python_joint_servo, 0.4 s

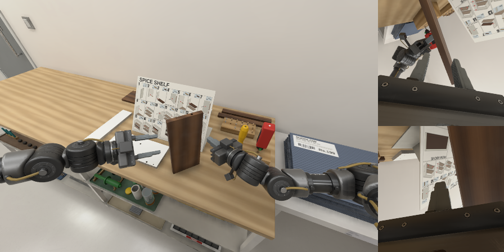R joints 51 46 -91 126 32 -48 50, 563 -139 152, 87 42 -26, -43 90 3, 0. L joints 77 51 -102 120 2 1 37, 506 70 215, 30 -93 -21, 82 14 55, 45. Torso joints 783. Base. Head -6 42. Camera 133 -8 626, 74 -8 -67, -10 -99 0
right.servo_j([0.895, 0.811, -1.586, 2.192, 0.565, -0.838, 0.870])
right.gripper.move(0.000)
left.servo_j([1.340, 0.899, -1.772, 2.094, 0.036, 0.022, 0.647])
left.gripper.move(0.045)
torso.move(0.783)
base.move(0.000, 0.000, 0.000)
head.move(-0.102, 0.732)

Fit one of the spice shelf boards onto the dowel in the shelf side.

right.servo_j([0.896, 0.811, -1.586, 2.194, 0.566, -0.839, 0.869])
left.servo_j([1.172, 0.831, -1.725, 2.000, 0.232, 0.112, 1.048])
